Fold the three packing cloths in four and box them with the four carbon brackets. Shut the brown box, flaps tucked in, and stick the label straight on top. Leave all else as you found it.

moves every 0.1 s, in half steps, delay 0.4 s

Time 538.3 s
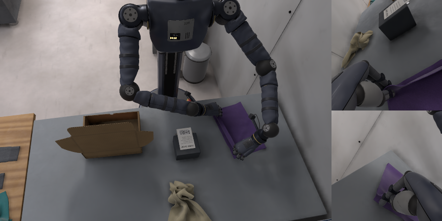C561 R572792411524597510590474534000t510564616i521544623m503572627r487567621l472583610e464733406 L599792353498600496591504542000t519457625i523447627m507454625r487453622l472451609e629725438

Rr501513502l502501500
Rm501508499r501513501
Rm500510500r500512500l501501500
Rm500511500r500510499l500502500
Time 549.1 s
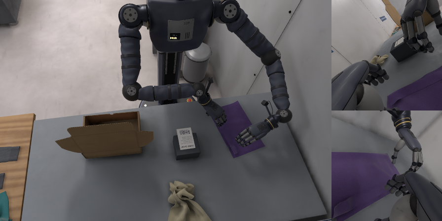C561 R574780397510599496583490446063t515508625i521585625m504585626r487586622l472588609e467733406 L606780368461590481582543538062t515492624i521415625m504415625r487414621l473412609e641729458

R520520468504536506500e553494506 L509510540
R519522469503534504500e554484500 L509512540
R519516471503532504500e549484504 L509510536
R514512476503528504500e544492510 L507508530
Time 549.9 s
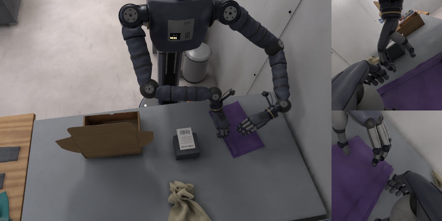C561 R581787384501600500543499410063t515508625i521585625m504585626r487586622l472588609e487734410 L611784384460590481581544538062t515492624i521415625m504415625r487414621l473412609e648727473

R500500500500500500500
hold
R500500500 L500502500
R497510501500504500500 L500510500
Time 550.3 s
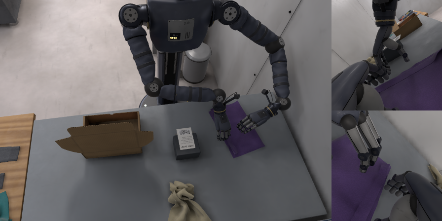C561 R583789382500600500534500406063t515508625i521585625m504585626r487586622l472588609e493734412 L612785387460590481581544538062t515492624i521415625m504415625r487414621l473412609e649726476

R496520500500508500500 L498516499
R500526500500508500500 L497520501
R506524501 L499518502
R505514503500502500500
L500502500
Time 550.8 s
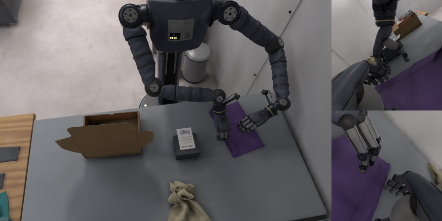C561 R582790382500600500532500405063t515508625i521585625m504585626r487586622l472588609e493735413 L612786387460590481581544538062t515492624i521415625m504415625r487414621l473412609e648726476

hold
hold
R498500499
R500504500 L500500500
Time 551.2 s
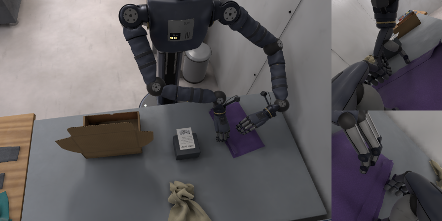C561 R583794382500600500529500404063t515508625i521585625m504585626r487586622l472588609e495736415 L612789388460590481581544538062t515492624i521415625m504415625r487414621l473412609e647728475

R500506500
R500506500
R498506499
R499506502
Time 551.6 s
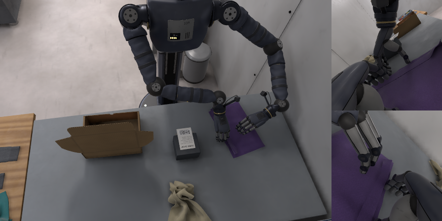C561 R583794382500600500529500404063t515508625i521585625m504585626r487586622l472588609e495736415 L612789388460590481581544538062t515492624i521415625m504415625r487414621l473412609e647728475

hold
R498508499t501501500i499500500
hold
hold
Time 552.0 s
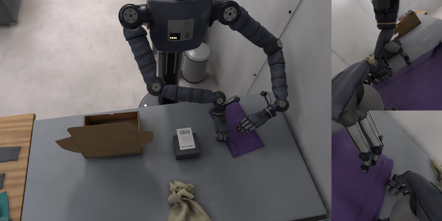C561 R583795382500600500530500404063t515508625i521585625m504585625r487586622l472588609e495736415 L612789388460590481581544538062t515492624i521415625m504415625r487414621l473412609e647728475

L500506500
L503510499
L506508501
R497506501 L511504501
Rt502501500m501501500 L512502503
L512500503
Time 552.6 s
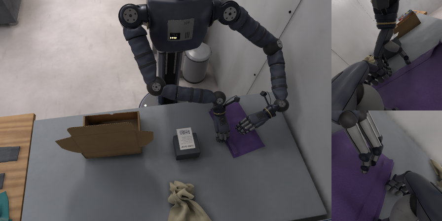C561 R583795382501600500530500404063t514508624i521585625m504585625r487586622l472588609e495736415 L612790388460590481581544538062t515492624i521415625m504415625r487414621l473412609e647729475

Ri501501501 L513498504
Rt502501500 L512498503
Ri501500500 L508500502
Rm499500500
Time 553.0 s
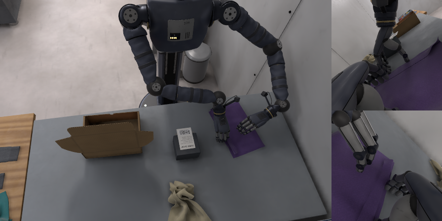C561 R583795382500600500530500404063t515508624i521585625m504586625r487586622l472588609e495737415 L614791388460590481581544538062t515492624i521415625m504415625r487414621l473412609e647729475

hold
Rt500501500
hold
L501502498
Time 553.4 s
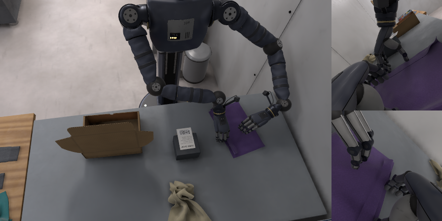C561 R583795382501600500530500404063t516508624i521586626m505586625r487586622l472588609e495737415 L616790389460590481581544538062t515492624i521415625m504415625r487414621l473412609e647729476

L501504498
hold
L498504499
hold
Rt499501500i499500500 L500504500
hold
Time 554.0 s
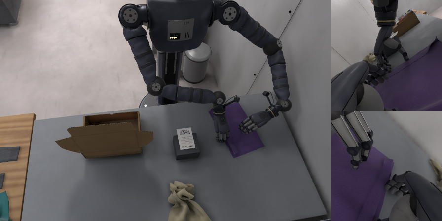C561 R583795382501600500529500404063t516508624i521586625m504586625r487586622l472588609e495737415 L616791389460590481581544538062t515492624i521415625m504415625r487414621l473412609e647729475

L500504500
Ri500499500 Lt500502501
R498506499m500499500
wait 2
Lt501503500
Rm501500500
Rt499500500 L500504500
Ri501499500 L504504502t501503499
L506504501
Rm499500500 L510504503t501504499
L510502503
L510502503
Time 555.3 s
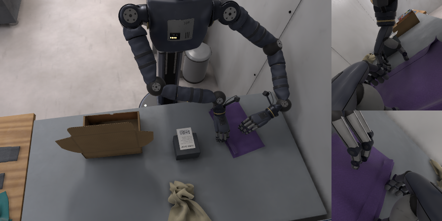C561 R583795382501600500530500404062t515508624i521586625m504585625r487586622l472588609e495737416 L616791389460590481581544538061t515491625i521415625m504415625r487414621l473412609e647729475

L510502503t500505500
L510502503
R498508499i499500500 L510502503
Lt499505500
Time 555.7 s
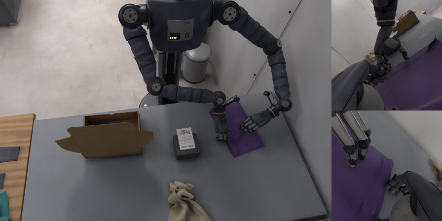C561 R583795382501600500529500404062t515508624i522585625m504585625r487586622l472588609e495737416 L617791389460590481581544538061t516491624i521415625m504415625r487414621l473412609e647729476

R498506499
hold
Rm501500500
Rt500500501 L502504501t499505501
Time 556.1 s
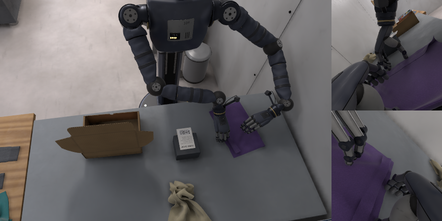C561 R583795382501600500530500404062t515508624i522585625m504585625r487586622l472588609e495737416 L619791390460590481581544538061t516491624i521415625m504415625r487414621l473412609e647729476

L506504501
Rt501500500 L510504503
L512504503t499507500
L512504503
L513504502t499508499
L514504503
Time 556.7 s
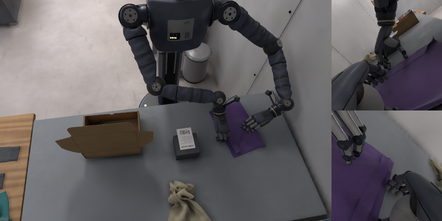C561 R583795382501600500530500405062t515508625i521585625m504585625r487586622l472588609e495737416 L620791390460590481581544538061t515491625i521415625m504415625r487414621l473412609e647728476

L512504503t499509499
R498508499 L512504503
hold
Lt500508499
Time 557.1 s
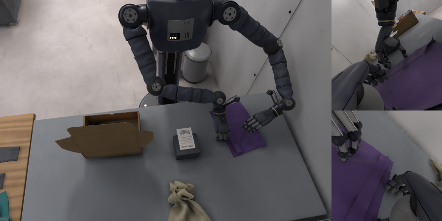C561 R583795382501600500530500405062t515508624i521585625m505585625r487586622l472588609e495737416 L622791391460590481581544538060t515490625i521415625m504415625r487414621l473412609e647728476

L503504499t500508499
Ri500501500
Rm499500500 Lt501508499
R496506498
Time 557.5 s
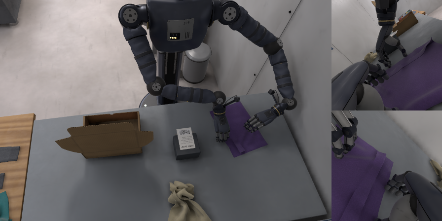C561 R583795382501600500530500405062t515508624i521585625m505585625r487586622l472588609e495737416 L624791392460590481581544538061t514491625i521415625m504415625r487414621l473412609e647728476

Le493514501
Lt500508500e484528506
R498508499 Le479536506
Le478536505
L500504500t500507500e474538503
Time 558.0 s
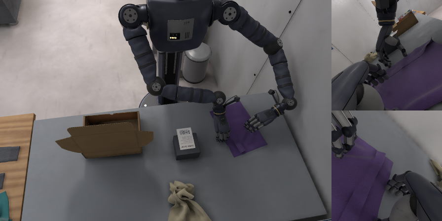C561 R583795382501600500530500405062t515508624i521585625m504585625r487586622l472588609e495737416 L624791392460590481581544538062t515492624i521415625m504415625r487414621l473412609e647728476

R498506499 Lt500506500e471538499
Rm501500500 Lt500505500e468538498
Ri500500501 Le467538495
R496508498 Le464538491
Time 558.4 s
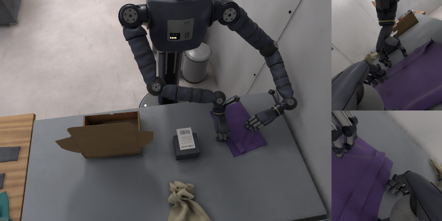C561 R583795382501600500530500405062t515508624i521586625m504585625r487586622l472588609e495737416 L624791391460590481581544538063t515493624i521415625m504415625r487414621l473412609e644734477

Lt500505500e471530490
Rt500499501
R498506499 Lt500504500
hold
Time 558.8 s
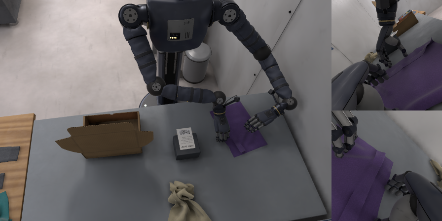C561 R583795382501600500530500405062t515508624i521586625m504585625r487586622l472588609e495737416 L624791391460590481581544538063t515493624i521415625m504415625r487414621l473412609e637742477

R498508499i499503499r500497500l500497500
Rt500505499i499500499m500498500r500496500l500498500 Li500501500m500501500r500501500
R496502498t500504499m500499500r500497500l500498500 L498500499503502499500t500497500i500505500m500505500r500505500l500504500
R496494498500498500500t500500499i500501500m500501500r500502500l500502500 L496492498505502494500t500496500
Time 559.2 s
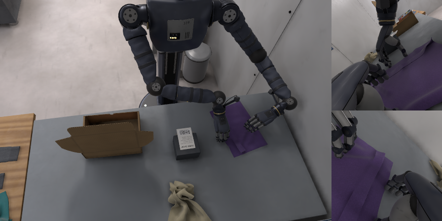C561 R583795382501600500530500405062t515508625i521585626m504585625r487586622l472588609e495737416 L624791391460590481581544538063t515492624i521415625m504415625r487414621l473412609e634746477

R500482496501494498500t500494500i500503500m500504500r500506500l500505499 L495480497505498489500l500504500
R505472498501490498500t500493500m500505500r500507500l501503500 L492472498507494486500t500499500m500501500r500505500l500505500
R509474500499490497500 L494472499510488489500t500494500i500503500m500502500r500507500l500507500
R511484501500492496500e497486488 L498482499510478494500t500498500i501500500m500501500r500499500l500499500
